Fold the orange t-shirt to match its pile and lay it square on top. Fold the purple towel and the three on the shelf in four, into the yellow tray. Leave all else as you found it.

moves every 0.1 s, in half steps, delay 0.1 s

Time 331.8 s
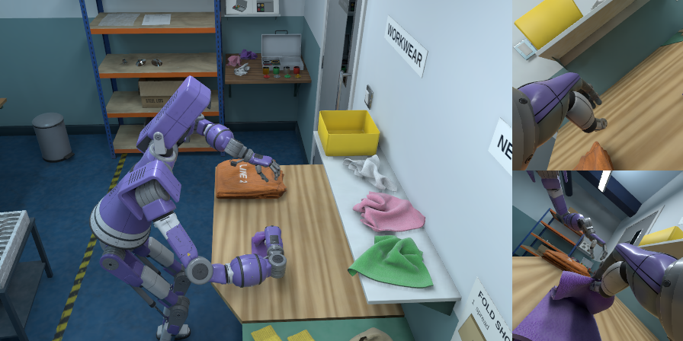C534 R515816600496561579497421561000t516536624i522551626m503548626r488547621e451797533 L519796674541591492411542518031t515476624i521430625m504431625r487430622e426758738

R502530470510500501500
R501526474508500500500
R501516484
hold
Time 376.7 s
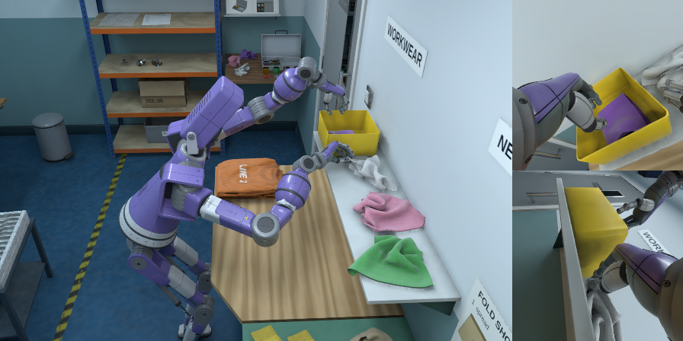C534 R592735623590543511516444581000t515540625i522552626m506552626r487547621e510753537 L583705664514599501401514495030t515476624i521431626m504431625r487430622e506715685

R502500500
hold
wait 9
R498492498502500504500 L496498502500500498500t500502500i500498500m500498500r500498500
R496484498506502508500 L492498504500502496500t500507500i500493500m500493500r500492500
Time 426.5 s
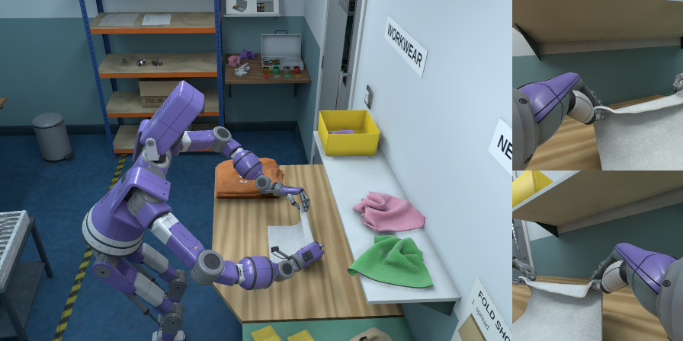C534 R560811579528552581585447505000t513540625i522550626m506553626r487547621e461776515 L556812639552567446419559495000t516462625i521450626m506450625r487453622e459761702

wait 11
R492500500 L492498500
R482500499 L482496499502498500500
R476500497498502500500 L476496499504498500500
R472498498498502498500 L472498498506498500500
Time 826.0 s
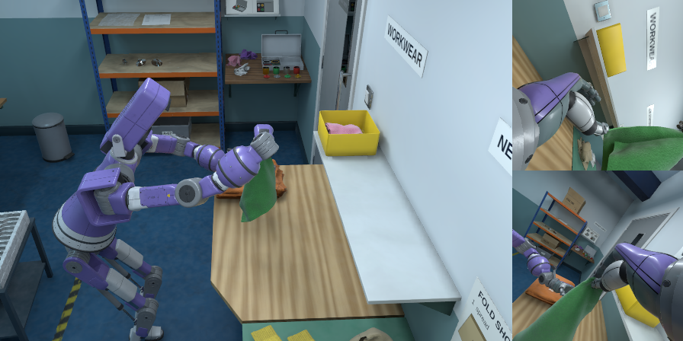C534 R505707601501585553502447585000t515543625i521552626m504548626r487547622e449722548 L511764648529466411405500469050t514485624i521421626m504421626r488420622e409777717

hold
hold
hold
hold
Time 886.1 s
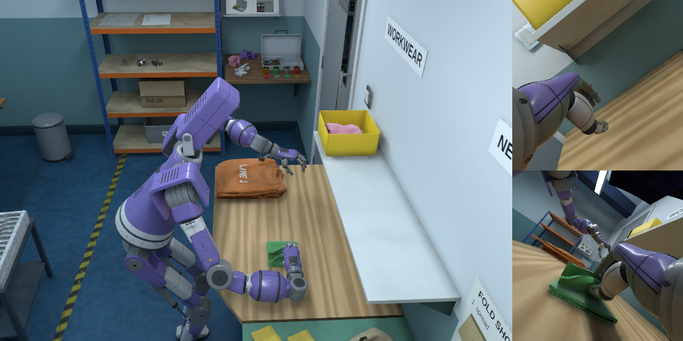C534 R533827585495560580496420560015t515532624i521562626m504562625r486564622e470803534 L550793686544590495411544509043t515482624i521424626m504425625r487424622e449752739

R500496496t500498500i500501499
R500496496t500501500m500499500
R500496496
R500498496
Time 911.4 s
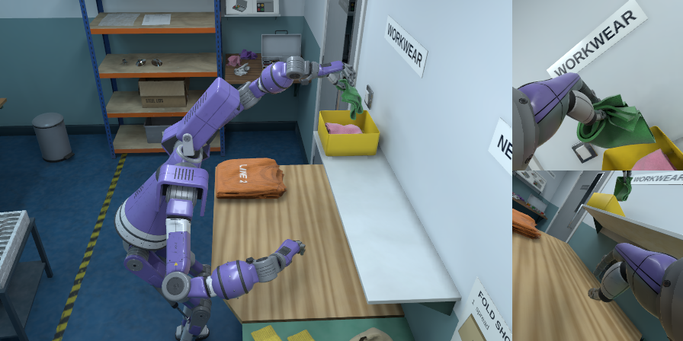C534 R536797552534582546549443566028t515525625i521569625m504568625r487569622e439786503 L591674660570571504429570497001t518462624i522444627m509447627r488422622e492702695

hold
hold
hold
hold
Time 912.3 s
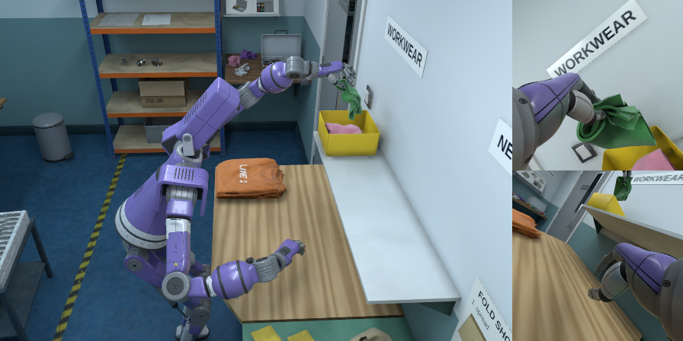C534 R536797552534582546549443566028t515525625i521569625m504568625r487569622e439786503 L591674660570571504429570497001t518462624i522444627m509447627r488422622e492702695

L510504501
L512504501
L512504501
L512504501
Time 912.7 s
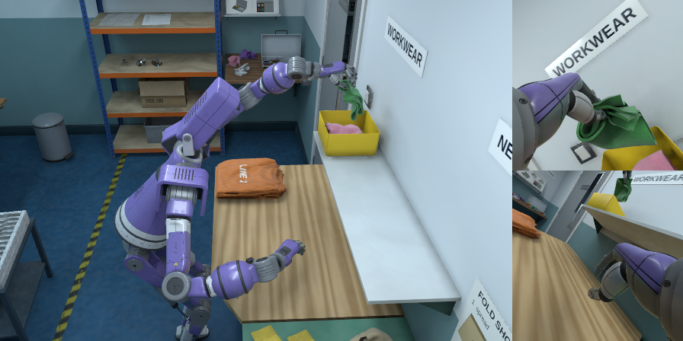C534 R536797552534582546549443566028t515525625i521569625m504568625r487569622e439786503 L593675661570572504429570497001t518462624i522444627m509447627r488422622e493702694

L514506501
L516508501
L516508499500500498500
L516508501
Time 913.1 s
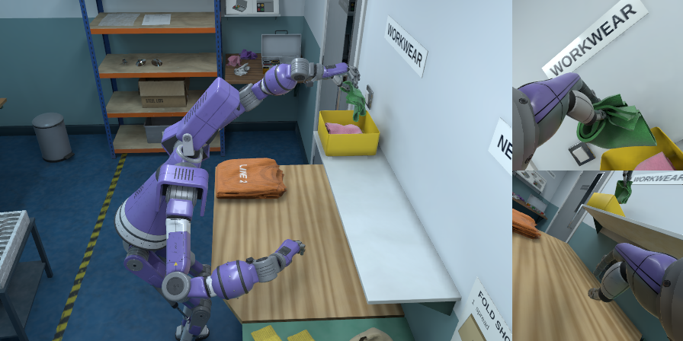C534 R536797552534582546549443566028t515525625i521569625m504568625r487569622e439786503 L596676661570571503429570497001t518462624i522444627m509447627r488422622e494703692

L516510501
L516510501
L518512501500500498500
L518512501
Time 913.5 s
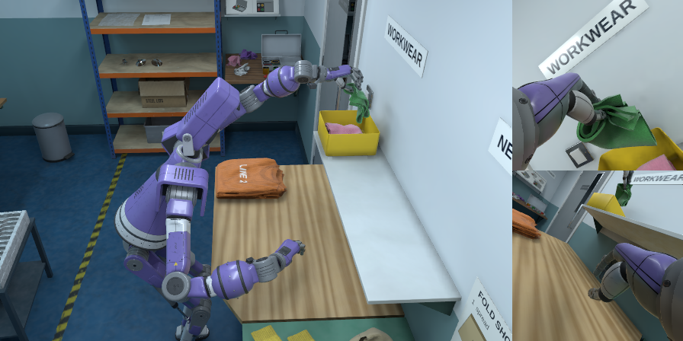C534 R536797552534582546549443566028t515525625i521569625m504568625r487569622e439786503 L600679661570571503429570497001t518462624i522444627m509447627r488422622e495704691

L518514501
L516514501
L516516501
L518516501
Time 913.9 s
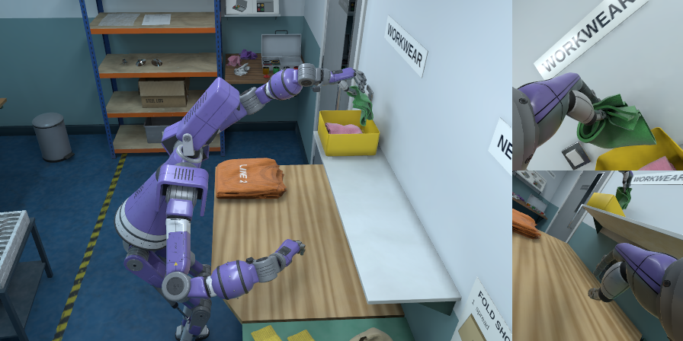C534 R536797552534582546549443566028t515525625i521569625m504568625r487569622e439786503 L603682661571571503429571497001t518462624i522444627m509447627r488422622e497706689

L518518499
L518518499
L518520501
L516520503
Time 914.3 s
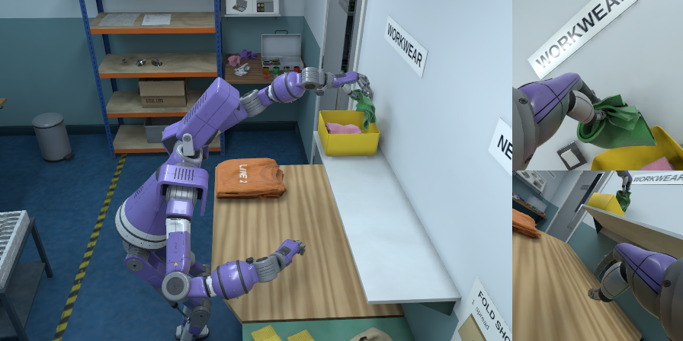C534 R536797552534582546549443566028t515525625i521569625m504568625r487569622e439786503 L607685661571571503429571497001t518462624i522444627m509447627r488422622e498708688

L512522503e502506504
L508522500
L500520500500500502500
L494522500500500504500
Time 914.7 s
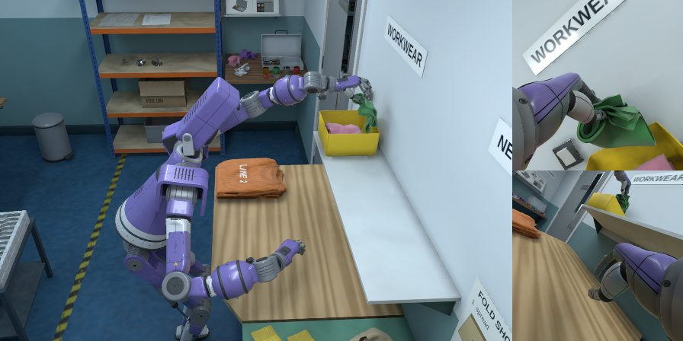C534 R536797552534582546549443566028t515525625i521569625m504568625r487569622e439786503 L609690661571571503429571497001t518462624i522444627m509447627r488422622e499709688

L490520499500498506500
L488518499500500508500
L488514499500500508500
L490512499500500508500
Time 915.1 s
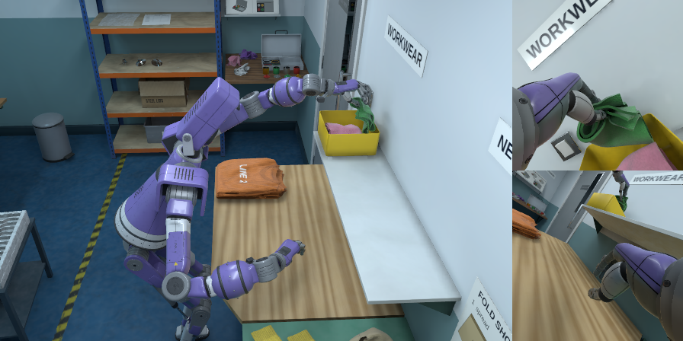C534 R536797552534582546549443566028t515525625i521569625m504568625r487569622e439786503 L607694661567574503426567497001t518462624i522444627m509447627r488422622e499711690

L492510500500500508500
L492508500500500506500
L492506500500500506500
L492506500500500506500
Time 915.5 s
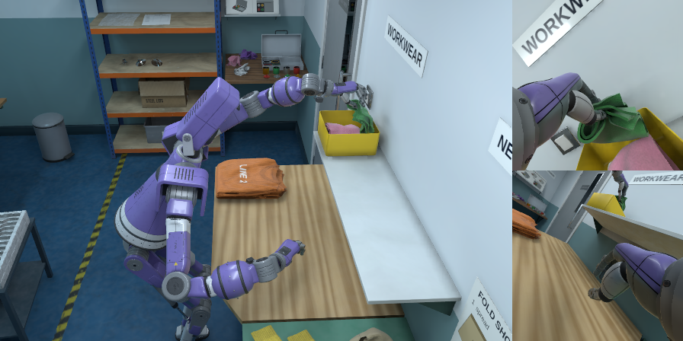C534 R536797552534582546549443566028t515525625i521569625m504568625r487569622e439786503 L605696661563577503423564497001t518462625i522444627m509447627r488422622e498711691

L494504500500500506500
L494504500500500506500
L494504500500500506500
L496502500500500506500
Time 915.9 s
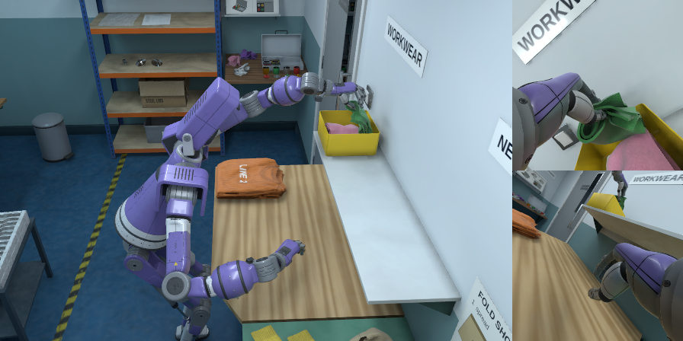C534 R536797552534582546549443566028t515525625i521569625m504568625r487569622e439786503 L604697661560580503420560497001t518462625i522444627m509447627r488422622e498710691

L496500500
L496500498500498504500
L496500500500498504500
L498500500500500504500
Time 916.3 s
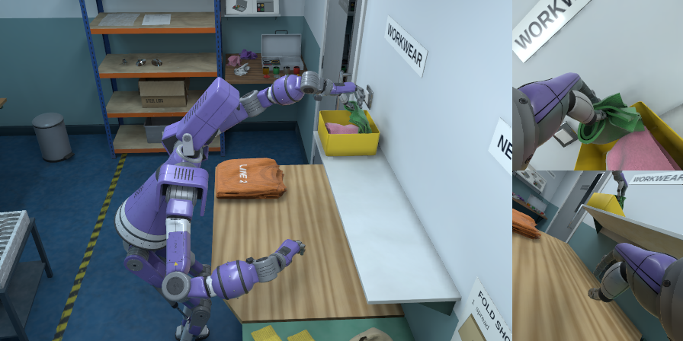C534 R536797552534582546549443566028t515525625i521569625m504568625r487569622e439786503 L603698661557582503418557496001t518462625i521444627m509448626r488422622e498710691

hold
hold
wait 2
L496502500500500502500
L494504500500500504500
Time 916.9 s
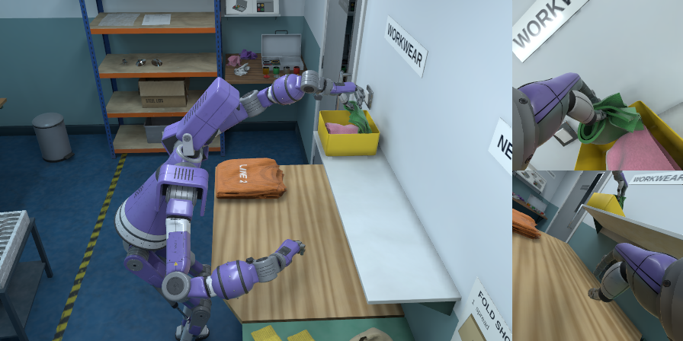C534 R536797552534582546549443566028t515525625i521569625m504568625r487569622e439786503 L603698661556583503417556496001t518462625i521444627m509448626r488422622e498709690

L492506500498500506500
L492506500498500506500i497529485
L490508499500500508500
L488510499499500510500
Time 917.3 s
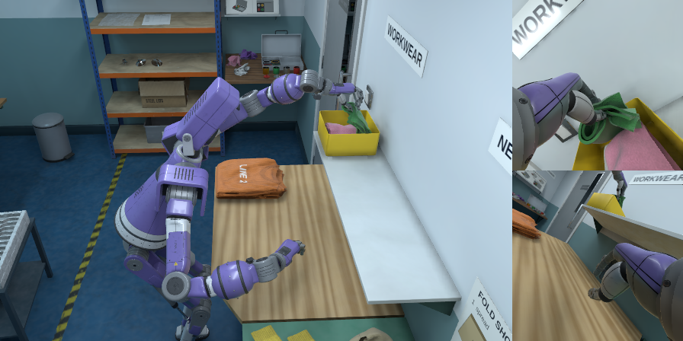C534 R536797552534582546549443566028t515525625i521569625m504568625r487569622e439786503 L601699661553585502415553496001t519462625i522445627m509448626r488422622e498709691

L488510499499500510500
L488512499499500510500
L488510499499500510500
L486512499499500510500
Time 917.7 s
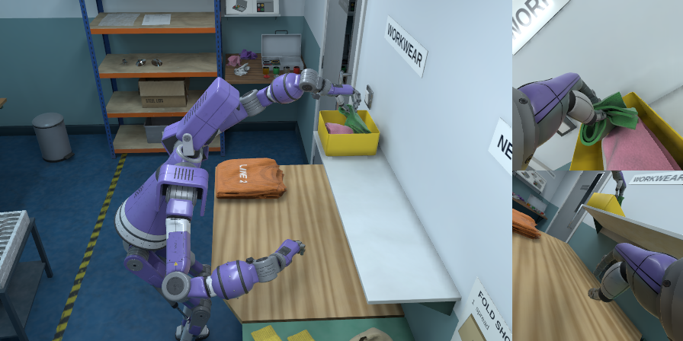C534 R536797552534582546549443566028t515525625i521569625m504568625r487569622e439786503 L598702661547588502412547496001t519462625i522445627m509448626r488422622e498709691

L486510499499500510500
L488510499499500510500
L490508497499500510500
L490508497500500508500
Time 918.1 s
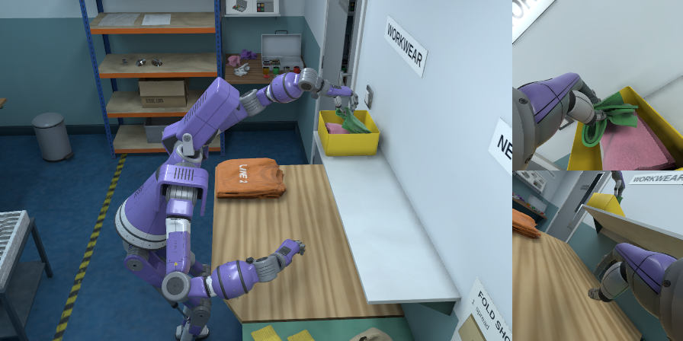C534 R536797552534582546549443566028t515525625i521569625m504568625r487569622e439786503 L595704661540592502409540496001t519462625i522445627m509448626r488422622e497709691

L492506500500500506500
L494506502500500506500
hold
hold
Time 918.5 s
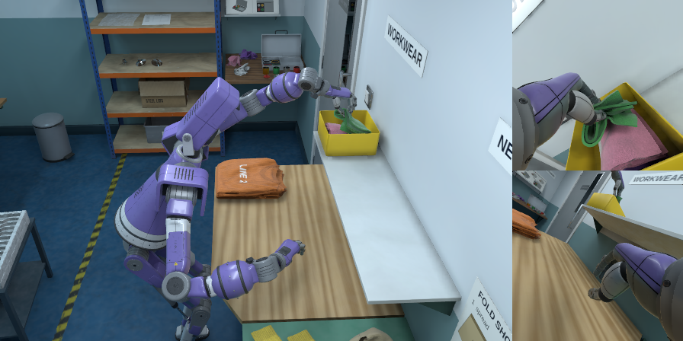C534 R536797552534582546549443566028t515525625i521569625m504568625r487569622e439786503 L594705660536593502407536496001t519463625i522445627m509448626r488422622e497709691

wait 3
L498502500
L496504500500500504500
L494508500500500506500
L494508500500500506500
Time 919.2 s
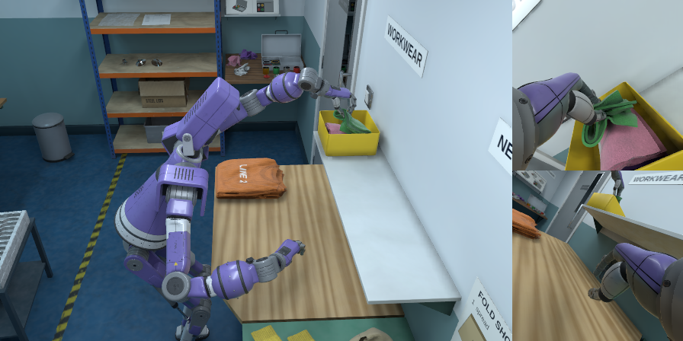C534 R536797552534582546549443566028t515525625i521569625m504568625r487569622e439786503 L593706660535594502406535496001t519463625i522445627m509448626r488422622e497709691

L494510500500500508500
L492512500500500508500
L492514500500500508500e498494500
L492514500500500508500
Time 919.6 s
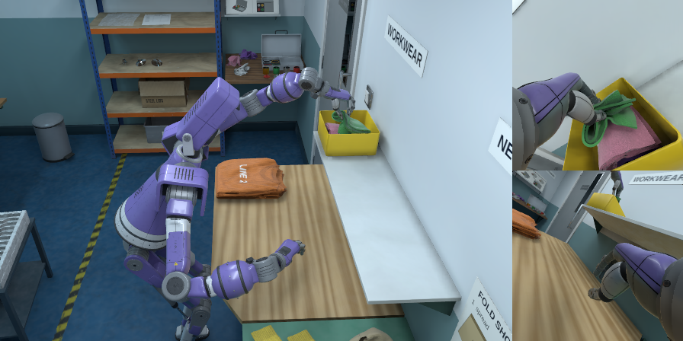C534 R536797552534582546549443566028t515525625i521569625m504568625r487569622e439786503 L592708660530595501405530496001t519463625i522445627m509448626r488422622e498709690

L494510502500500508500
L496508500500500508500
L496510500500500506500
L496508498500500504500
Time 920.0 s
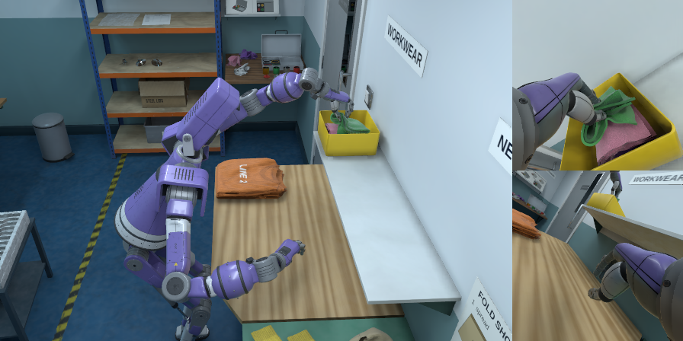C534 R536797552534582546549443566028t515525625i521569625m504568625r487569622e439786503 L590710660526597501403526496001t519463625i522445627m509448626r488422622e497708690

L498504500
hold
hold
Lt496502499i499499498m495494499r500517500
L498500500500500502500t495509499i499488499m494486499r500512500
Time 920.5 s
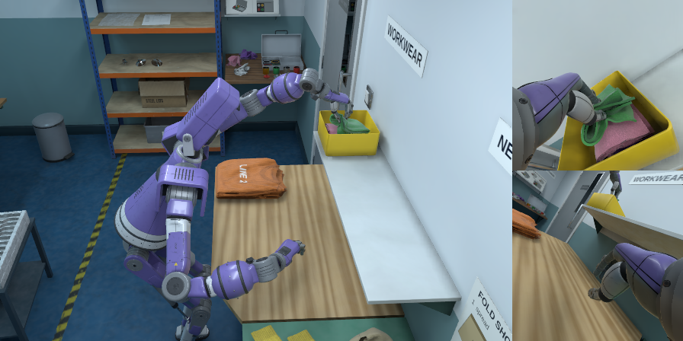C534 R536797552534582546549443566028t515525625i521569625m504568625r487569622e439786503 L590712660523597501403523496001t519463625i522445627m509448626r488422622e498708690

L496498500t495514499i499483497m494482498r500505499
L496496500t496514499i499483497m496484498
L494498502500500502500t500506500i500494499m500495500
L494498502t501500500i500502501m502501501
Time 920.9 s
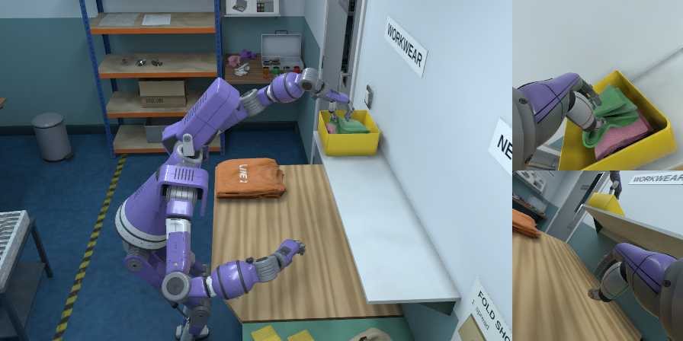C534 R536797552534582546549443566028t515525625i521569625m504568625r487569622e439786503 L589711660522597501403522496031t514476624i521429624m502430624r487432621e497708690

L494498500500500502500
L496498498500500502500t501498500i500503501
L496498500
L496498500500500502500m500501500
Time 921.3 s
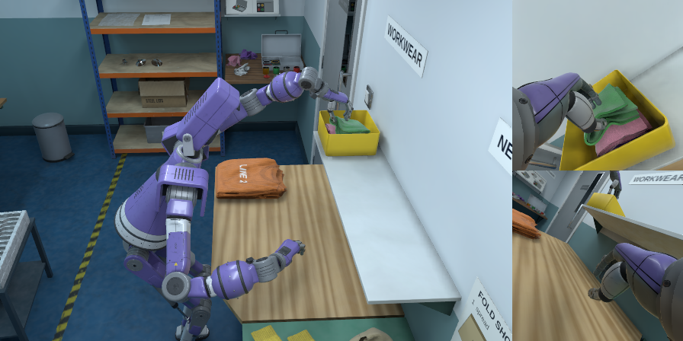C534 R536797552534582546549443566028t515525625i521569625m504568625r487569622e439786503 L588711660521598501402521496030t514476624i521431625m504431625r487431621e497708690

L496498500
L496500500500500502500
L498500500
hold
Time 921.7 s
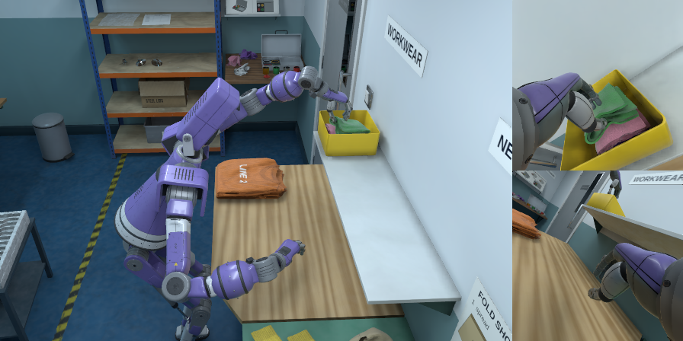C534 R536797552534582546549443566028t515525625i521569625m504568625r487569622e439786503 L587711660520598501402520496029t515475624i521432625m504432625r487431621e497707690

hold
hold
L496498500500500502500
L492498500
L488496499500500504500
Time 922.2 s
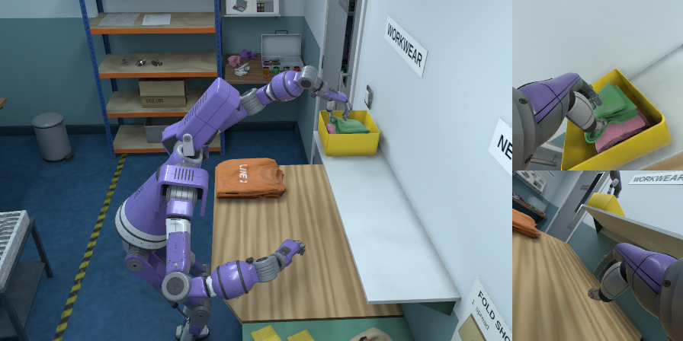C534 R536797552534582546549443566028t515525625i521569625m504568625r487569622e439786503 L586710660519598501402519496029t515475624i521432625m504432625r487431621e497707689

L486494499
L484490499500500504500
L484488499
L484484499
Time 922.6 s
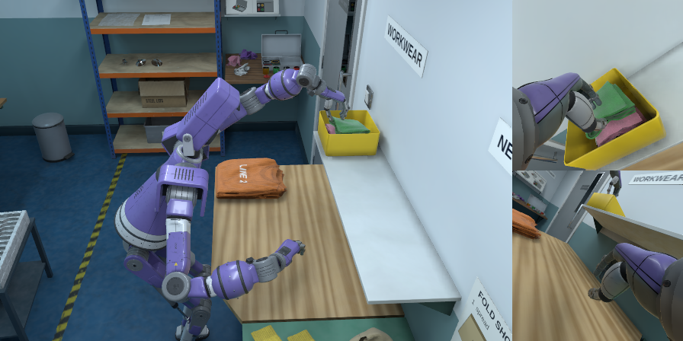C534 R536797552534582546549443566028t515525625i521569625m504568625r487569622e439786503 L583709660517599501401517496029t515475624i521432625m504432625r487431621e496706690

L486482499
L486480499
L488478499
L490478499500500496500
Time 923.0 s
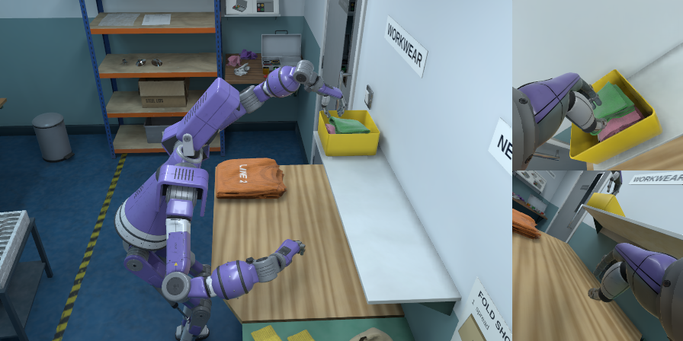C534 R536797552534582546549443566028t515525625i521569625m504568625r487569622e439786503 L580705660516599501401516496029t515475624i521432625m504432625r487431621e495704690

L490478499500500494500
L492480500500500492500
L492480500500500494500
L494480500500500494500
